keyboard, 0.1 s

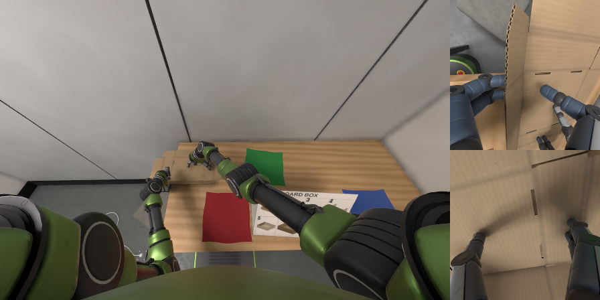R -171 892 472, 1 100 0, 100 -1 -9, 126, tips 0 -76 145, 12 75 146, -12 75 146. L -345 875 369, 0 95 31, -1 -31 95, 44, tips 0 31 129, 12 -30 130, -12 -30 131. Base. Camera 907, 0 83 56, 100 0 0

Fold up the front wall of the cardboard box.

R> x8 L> d1 r2 w1 x1
